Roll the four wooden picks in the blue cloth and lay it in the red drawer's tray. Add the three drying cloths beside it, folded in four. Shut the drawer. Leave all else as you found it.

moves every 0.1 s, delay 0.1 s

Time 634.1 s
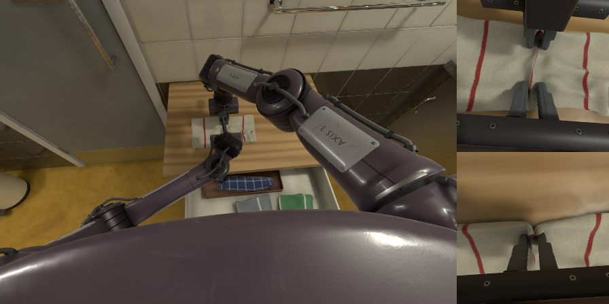C562 R495666375500600500599500511012e528567313 L496664356493577563599500511011e433617263

R502503497500499500497 L499505499499500501497
L499505498
L500505498499500500497
hold
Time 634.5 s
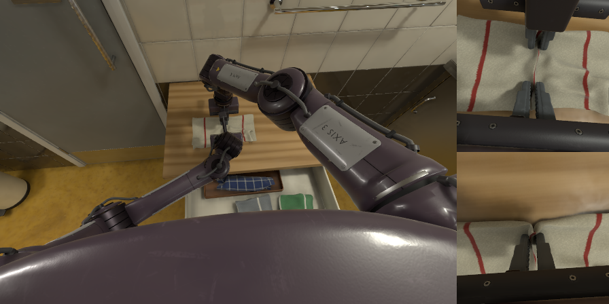C562 R495666375500600500599500512009e528567313 L496664356493577563599500511003e433617263

L500505499
hold
hold
L500505499499500501508
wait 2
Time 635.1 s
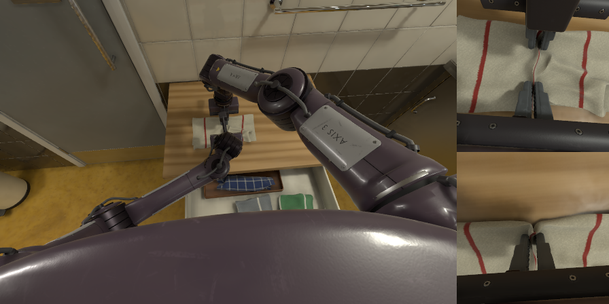C562 R495666375500600500599500512009e528567313 L496664356493577563599500511003e433617264

L500505498
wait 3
R502502497 L500505499
hold
R501503497
L500505498499500500500
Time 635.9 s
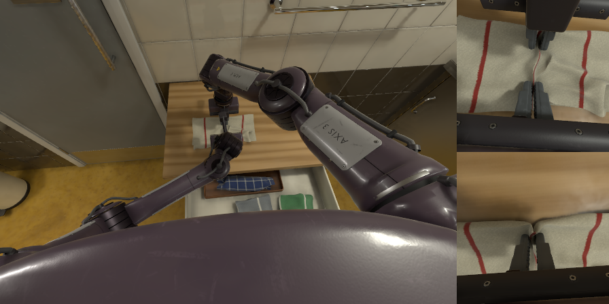C562 R495666375500600500599500512009e528567313 L496664356493577563599500511003e433617264

hold
hold
R502503497499500500497 L500505498499500500504
hold
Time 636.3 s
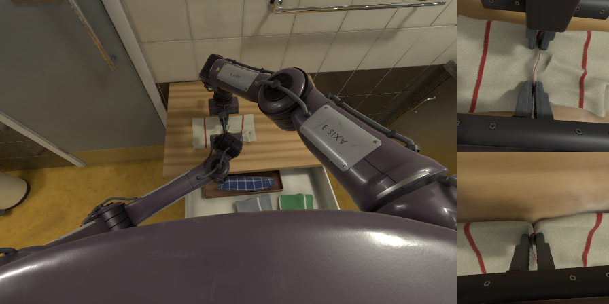C562 R495666375500600500599500512009e527567313 L496664356493577564599500512003e433617263

R501503497500500500500
R502502497500500500497
hold
R502503498 L500505499
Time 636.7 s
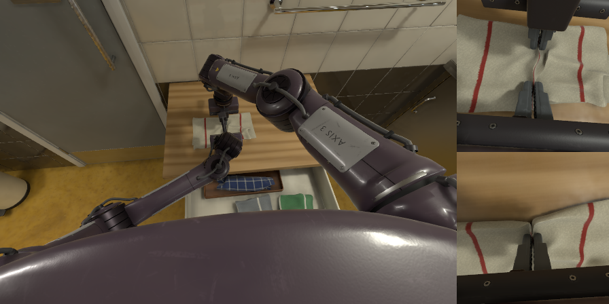C562 R495666375500600500599500512003e527567313 L496664356493577564599499512003e433617263

hold
hold
R501500497500500501504 L500502498498500501500
R501496497 L500499498
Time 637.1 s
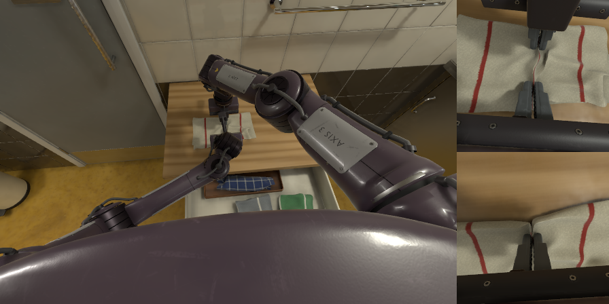C562 R495666375500600500599500512003e528567313 L496664356493577563599500512003e433617263

R502491497499500501500 L501494498498500500500
R502486496498500501500 L501489497498500499500
R501483495498500502500 L501486496498500499500
R500482494498500502500 L501484496498500500500
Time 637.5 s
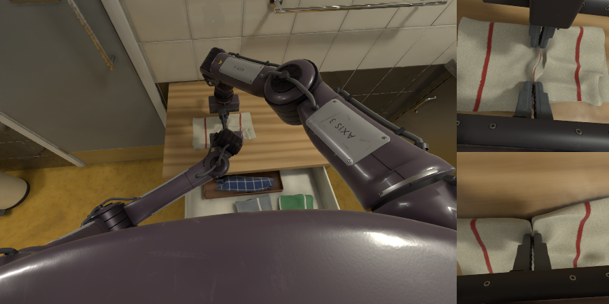C562 R494661374498600497599503512003e532563315 L496660355493579560599499512003e433617262

R502482494498500502500 L501484496497500500500
R502483495498500502500 L501484496497500499500
R501483494498500502500 L502484495498500499500
R500483493498500502500 L502484495498500500500
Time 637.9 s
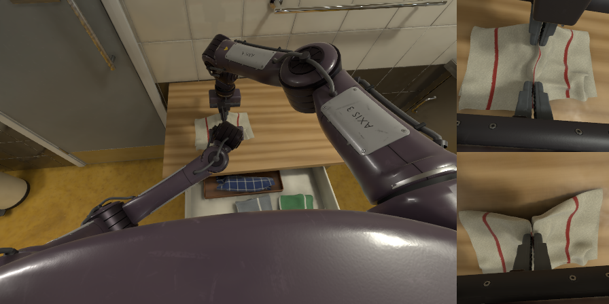C562 R494653372495600494599506512003e537557317 L496653353494582557599499512003e433617263

R501482493497500502500 L501483495497500499500
R501484493497500502500 L501484494497500499500
R501490495 L501490495
L500497498500500500500
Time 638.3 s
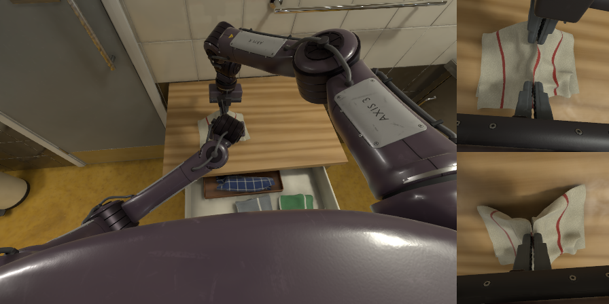C562 R495647370492599491599509512003e541554318 L497647352495584555599498512003e433616264

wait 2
L500499499
hold
R500500498
R500500499
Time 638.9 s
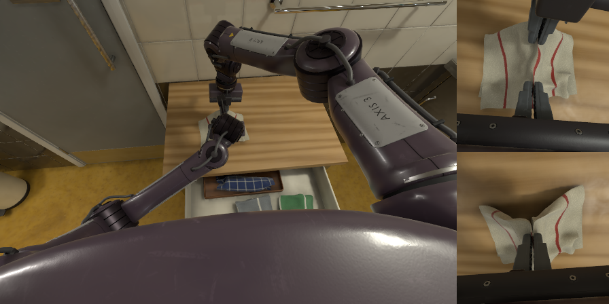C562 R495647370492599491599509512003e540554318 L497647352495584555599498512003e434616263

hold
hold
hold
R500496495499500500500 L500496496499500499500
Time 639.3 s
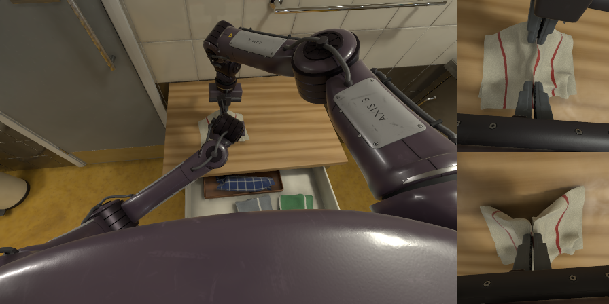C562 R494648370493599491599509512003e540554318 L497647352495584555599498512003e434616263

R500492493499500501500 L500493493
R500489490499500502500 L500490490498500499500
R501487487498500502500 L500487488498500499500
R501484486497499502500 L500484486498500498500
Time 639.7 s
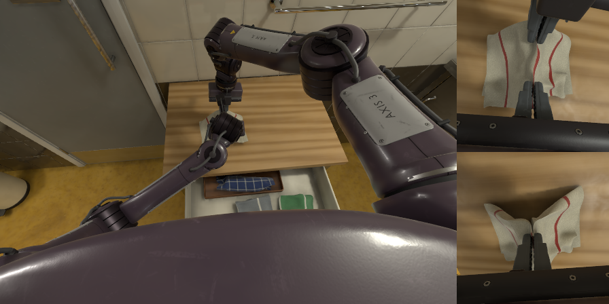C562 R494644368491599489599510512003e545551319 L497644349497585553599497512003e433617263

R501483485496499502500 L500483485497500498500
R500482484496500502500e509488501 L499483485497500498500
R500482484496500502500e509486501 L500482486497500498500
R501482484496499502500e508486500 L500482485497500498500
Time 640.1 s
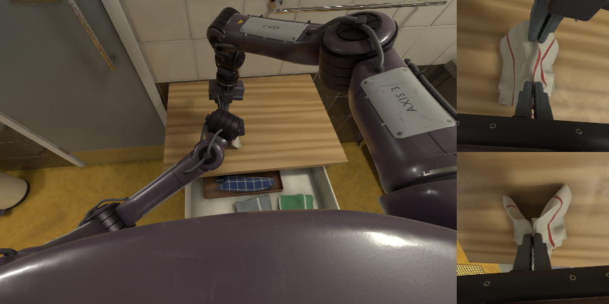C562 R494637362488598483598514512003e551546320 L497637343499587550599494512003e432617262

R501483484497499502500e508489499 L500482485497500498500
R500482485497500502500e507491499 L499482485497500498500
R500482485496500502500e507490499 L499483485497500498500
R500484486496500502500e504487498 L500484487497500499500
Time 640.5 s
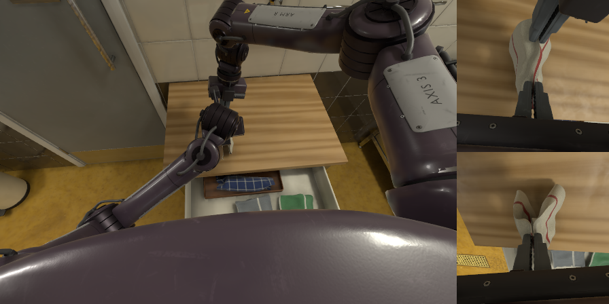C562 R494629356485596478598518512003e556540319 L496629337503589546599491512003e431617261

R500486488497499502500 L500485488498500499500
R500489490 L500488490499500499500
R500492492499500501500 L500492493499500499500
L500496496
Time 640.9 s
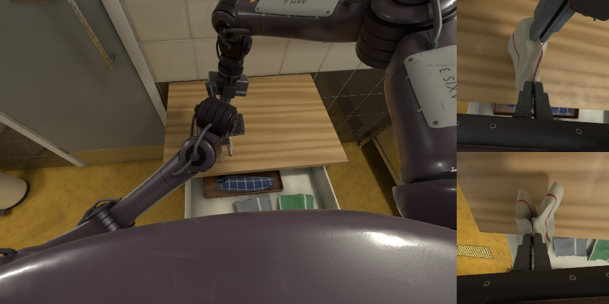C562 R494623351483595474597520512003e560536319 L496623332504590544599490512003e432617263

R500498498
hold
hold
hold
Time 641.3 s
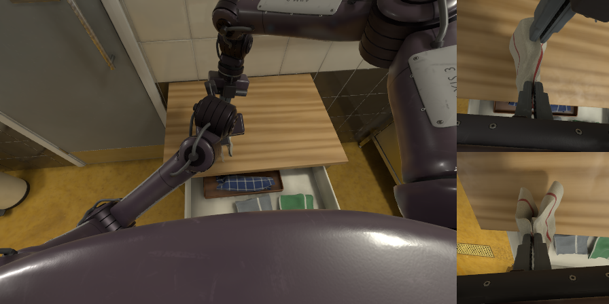C562 R494623350483595474597521512003e560536319 L496622332504590543599489512003e432617262

hold
R500499499
hold
hold
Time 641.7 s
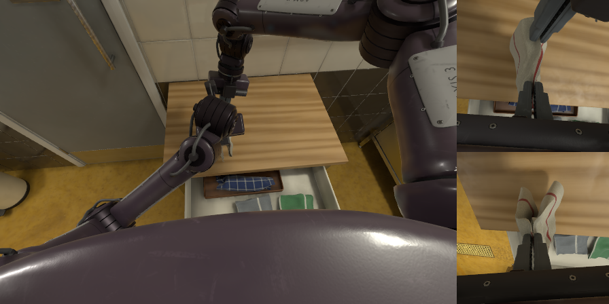C562 R494623351483595474597521512003e560536319 L496622332504590543599489512003e432617263

hold
hold
R500499499
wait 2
B498500500
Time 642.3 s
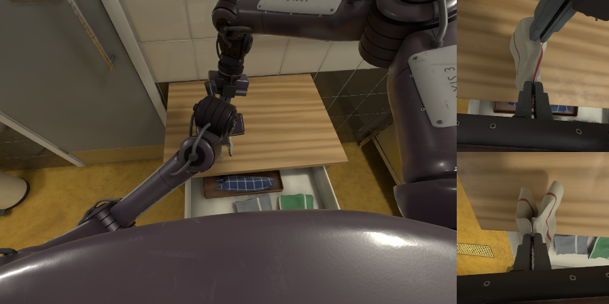C562 R494622351483595474597521512003e560536319 L496622332504590543599489512003e432617263

B490502500
R500499498500500500500 B476504500
B462507500
B452509500
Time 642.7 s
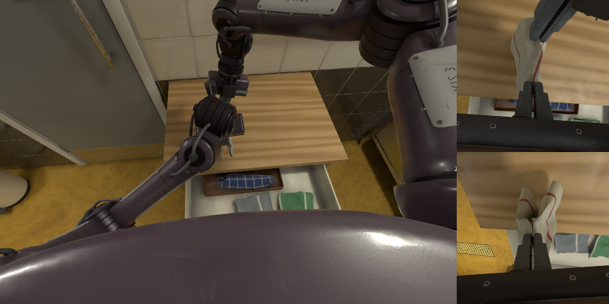C562 R494623349483595473597521511003e560536313 L496623330504590542599490512003e431616257

B446510499
B443510499
B446509500
L500501502499500500500 B454508500
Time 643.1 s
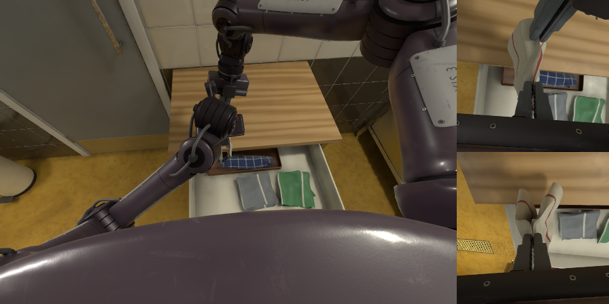C562 R494622351483595474597521512003e559536317 L496622332504590543599489512003e432617260

B465506500
B478504500
hold
hold
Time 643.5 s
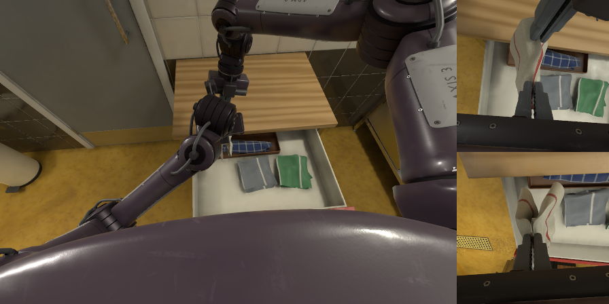C561 R494622352483595474597520512003e559537321 L496622333504590543599490512003e432617265

hold
hold
hold
hold
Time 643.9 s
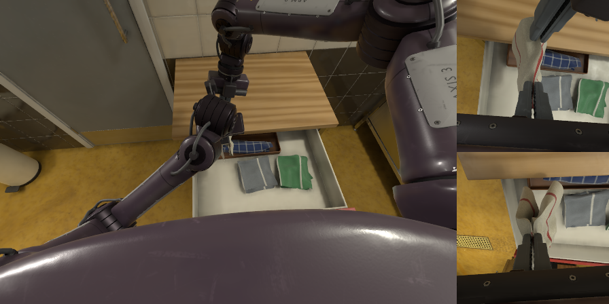C562 R494623350483595473597521512003e559536318 L496622332504590542599490512003e432617262

hold
hold
hold
hold
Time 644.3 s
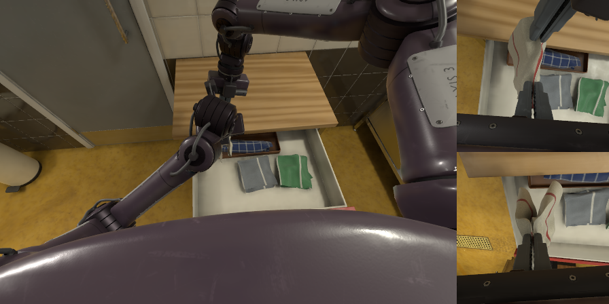C562 R494623351483595474597521512003e559536319 L496622332504590543599490512003e432617263

hold
R497499495 L497499495
R493499492 L493500492
R489501490 L489501490499500500500
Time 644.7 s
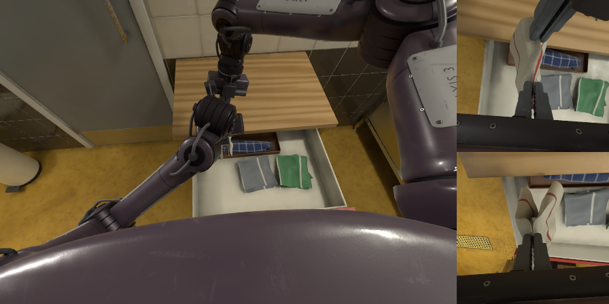C562 R493623350483595474597521511003e559536319 L495622331504590543599490512003e430617261

R486503487499500500500 L486502488
R484504485 L484504485498500501500
R484505485499500500500 L484506485
R485507486499499500500 L485507486498500500500
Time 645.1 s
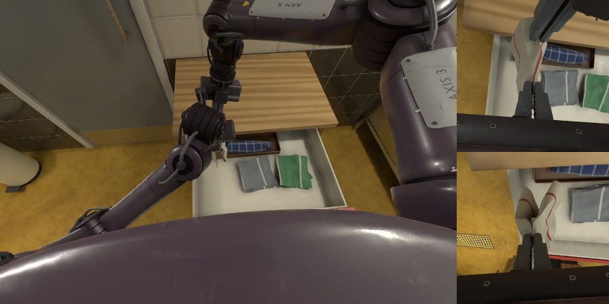C562 R487624344483595473597521511003e556539319 L489624326504591541599490512003e425618256

R486508487 L486508487498500500500
R488509489499500500500 L488509488
R489509490 L490510490499500501500
R491510491499500501500 L491511491498500501500
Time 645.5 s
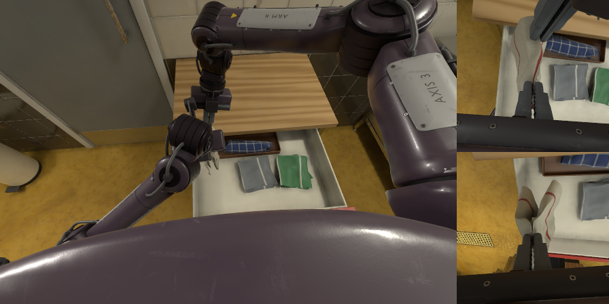C562 R481628339484594471597520512003e552542320 L483628321504592539599491512003e420618248

R493512492 L492512492498500500500
R493514493499500500500 L493514492498500500500
R493516493 L494516492498501501500
R494518494499500500500 L493519493
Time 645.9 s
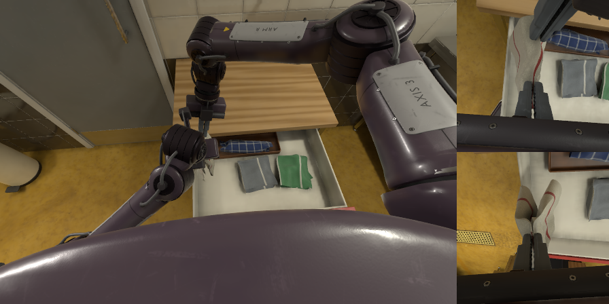C562 R477634336484594469597521511003e549546320 L480634317503593536599492512003e418619242

R494521494e488509499 L494521494499500500500
R495522495499500500500e487510499 L495522494498500500500e503502484
R496523495 L497523494498500501500e504505487
R498523496 L497523496e506506487
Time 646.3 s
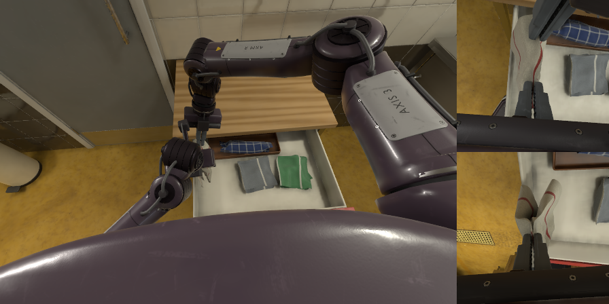C562 R475645334484593467597521511003e545552320 L477644315503594534599492512003e419620234

R499520498500500500500 L498520498499500500500e509503487
R499516498499499500500 L500517497
R500511499 L501512498499500500500
R501505499 L501506498
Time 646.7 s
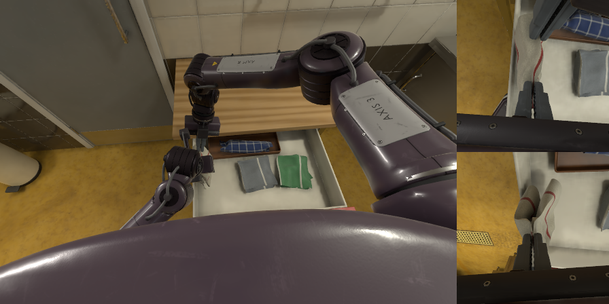C562 R474653333484593466597521512003e542556318 L476653314503594533599493512003e421621229

hold
hold
hold
hold
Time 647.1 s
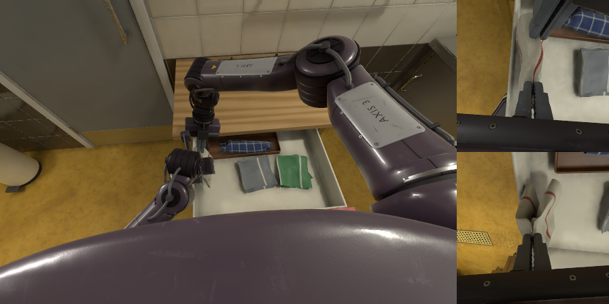C562 R474654333484593466597521512003e542556319 L476654314503595532599493512003e421621229

hold
R501499500
hold
hold
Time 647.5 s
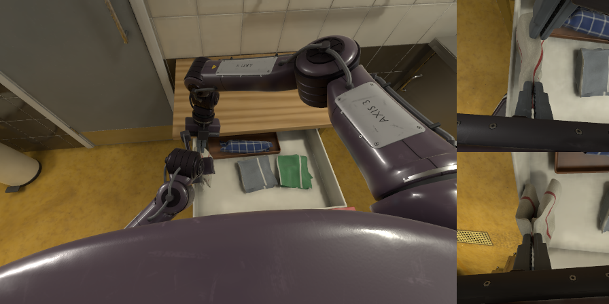C562 R474654334484593466597521512003e542556319 L476653314503595532599493512003e421621229

R501499499
hold
hold
hold
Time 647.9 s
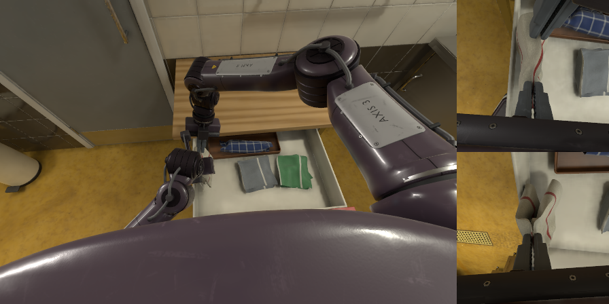C562 R474654333484593466597521512003e542556319 L476653314503595532599493512003e421621229

hold
hold
hold
hold
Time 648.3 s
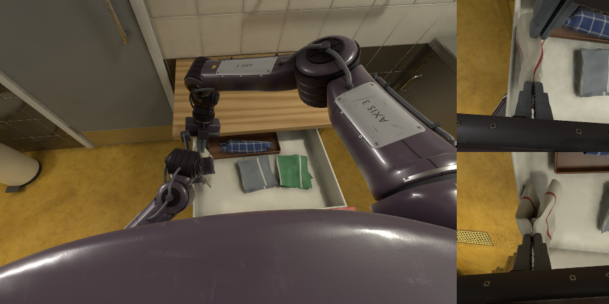C562 R474654333484593466597521512003e542556319 L476653314503595532599493512003e421621229

hold
hold
hold
hold
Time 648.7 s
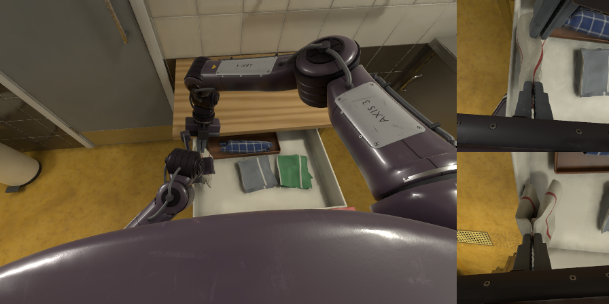C562 R474654333484593466597521512003e542556319 L476653314503595532599493512003e421621229

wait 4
R500500499 L499501499
R498502498 L498502498
R497504497 L498504497
R497506497 L497506497
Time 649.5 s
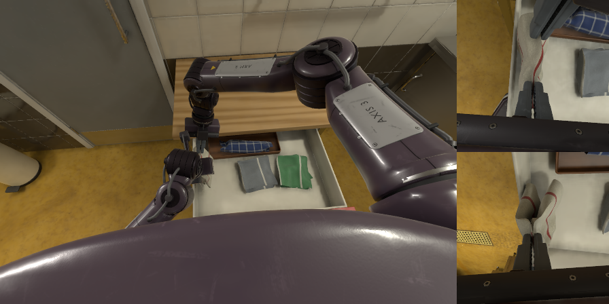C562 R473655333484593466597521512003e541557318 L475655314503595532599493512003e422621228

R498508497 L498508497
R499509497 L499510497
R501511498 L501511498
R502512499 L502511498
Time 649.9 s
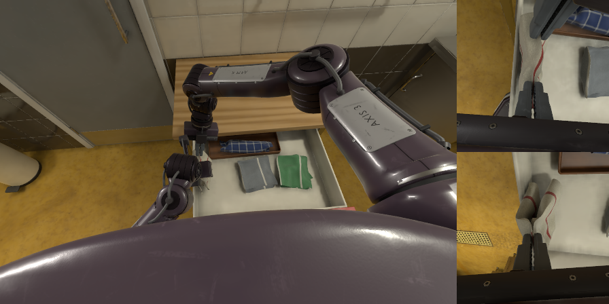C562 R472660332484593466597521512003e539560318 L475659314503595532599493512003e424621224

R505512499 L505512499
R507513499 L507514500
R509512500 L509513500
R510511500 L510511500500500501500
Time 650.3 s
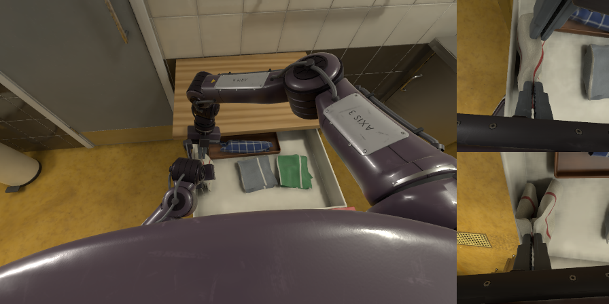C562 R475666332484593466597521512003e539564317 L477665314503595532599493512003e426622223

R512510501 L512510500
R514510501 L513509500
R515509501 L515509501
R515509500 L515509500500501501500
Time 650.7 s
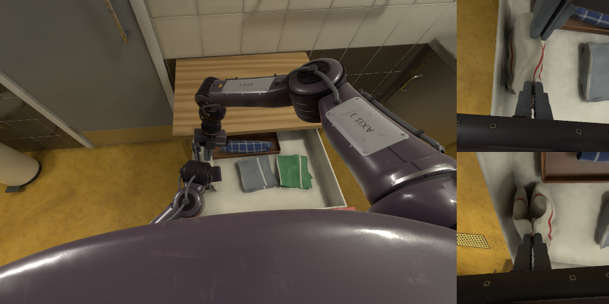C562 R480670333484593466597521512003e543566317 L482670314502595532599494512003e428622227

R514509500 L514509500
R513509500 L513510500500500501500
R513509501 L513510500
R512510500 L512510500
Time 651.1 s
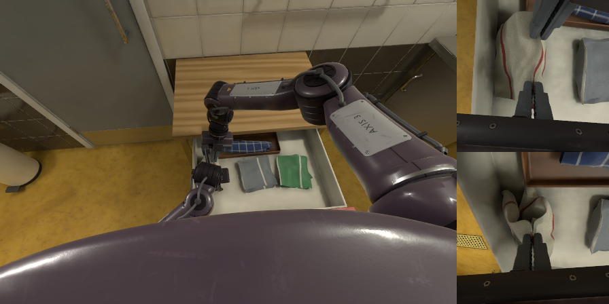C562 R486675334484593466597521512003e546568317 L488675315500595532599496512003e430623232

R512510500 L512510500
R512510501 L512510500500500501500
R512511501e501503499 L512510500
R511511500 L511511500
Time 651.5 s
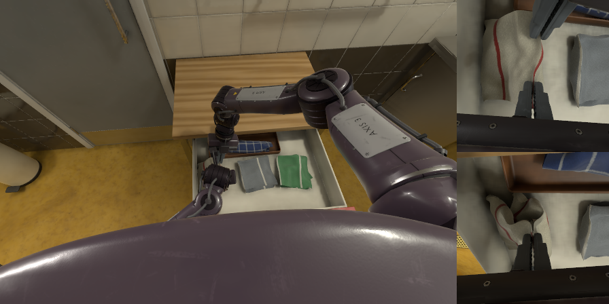C562 R491680335484593466597521512003e548570317 L493680316499595532599497512003e433624234

R511511500 L511512500
R511513500e502514495 L511512500500500501500
R511513500 L511512500
R511512500 L510512500500500501500
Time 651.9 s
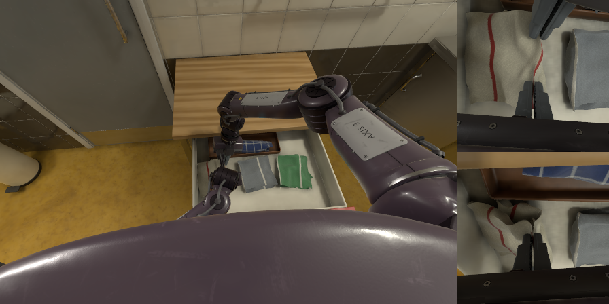C562 R496686335484593466597521512003e549574316 L498685316498595532599498512003e438624236

R509510500 L508511499
R507508499 L507508500
R506506500501501500500 L506507500500500501500
R506506500 L506506500
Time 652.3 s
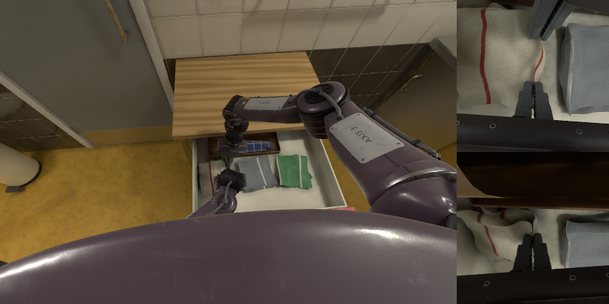C562 R500690335484593466597521511003e550577315 L502690317497595532599499512003e442624238

R505505499 L505505500
R503504499 L503504499
R502502500 L502502499
L501501499500500501500
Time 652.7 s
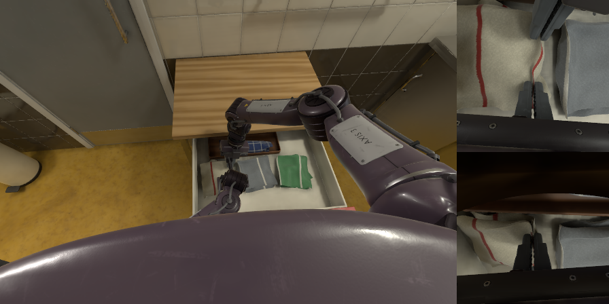C562 R501692336484593467597521511003e550578314 L503692317497595532599499512003e443624238

R500500499
hold
hold
hold
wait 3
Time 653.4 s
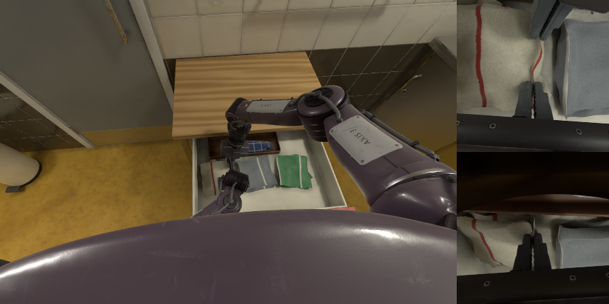C562 R501692336484593467597521511003e550578314 L503692317496595532599500512003e444624239

L499500499
hold
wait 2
Le496499503
Le489498509
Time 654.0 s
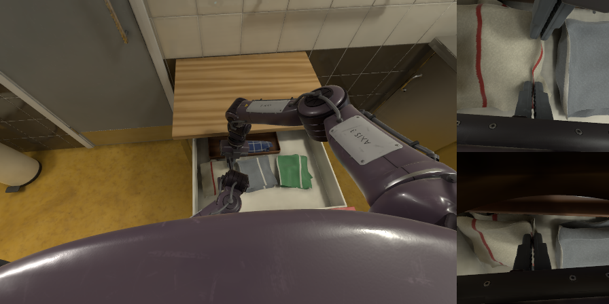C562 R501692336484593467597521511003e550578314 L503692317496595532599500512003e442624240

Le485498512
Le485497512
L500499499e487497512
Le489497512
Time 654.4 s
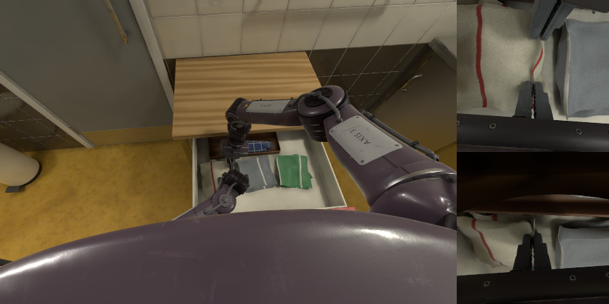C562 R501692336484593467597521511003e550578314 L503692317495595532599501512003e436623246

Le491496512
Le492495512
R500499499 L500499499e494496510
R500497499 L500497499499500499500e497499505
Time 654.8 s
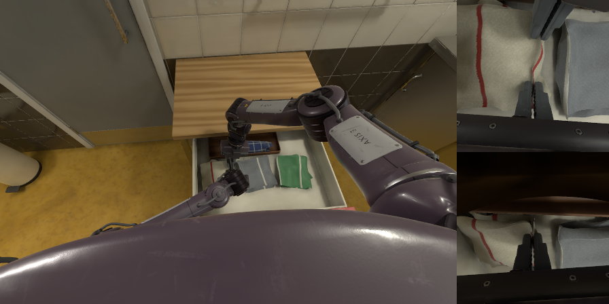C562 R501692336484593467597521511003e550578314 L503692317495595532599501512003e431621251

R500493499 L499494499e499500499
R498489499 L498490499
R497486498500499500500 L498486498
R496483498 L496483498500500499500
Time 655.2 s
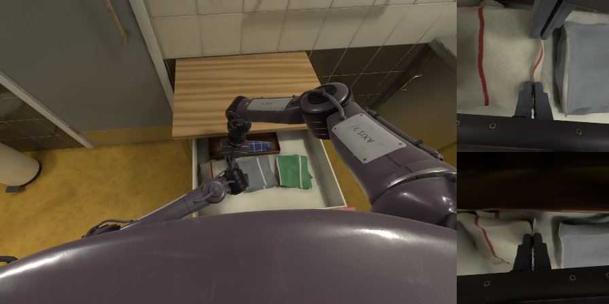C562 R500689335484593467597521511003e552576315 L502689317496595532599500512003e430621250

R494480499 L495480498
R493479498499500500500 L493479499
R492477498 L492478498
R491475498500500501500 L491475498500500499500
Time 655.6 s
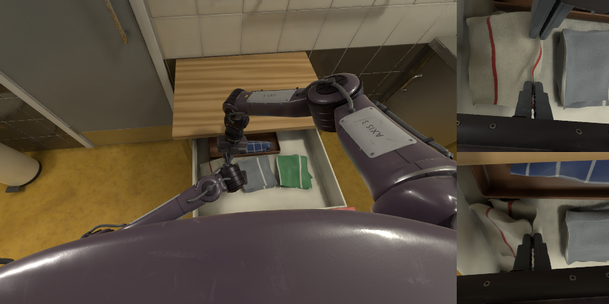C562 R498681335484593466597521512003e554571317 L500680316497595532599499512003e427621247

R490473498500500502500 L490473498
R487470498e500483504 L487471498
R485467498499500502500 L485468498500500500500
R482465498500500503500 L482465499
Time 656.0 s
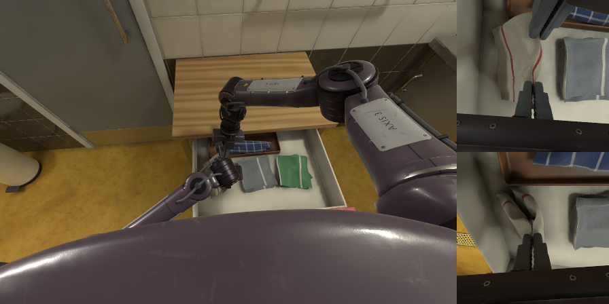C562 R492668335482592466597523512003e556563319 L495667316499595532599497512003e426622240

R481465498500500503500 L481465498500500500500
R481466497499500502500 L480467498
R479468497499500503500 L479470498500500499500
R478471497500499503500 L478472497
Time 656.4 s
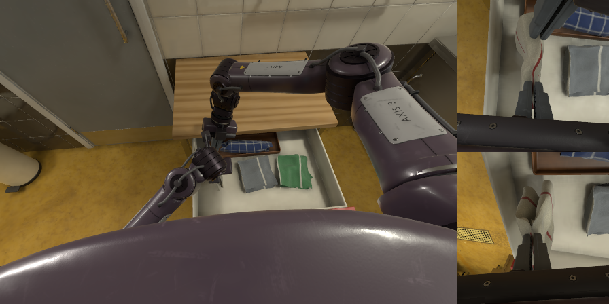C562 R484653334479591465596527511003e556558320 L486652315500595532599496512003e428623231

R478473496500500503500e490488502 L478473497
R476474497500500503500e488488501 L477474497500500500500e517502485
R475477496499500503500e485492499 L476478497
R476484496499500503500 L476484497
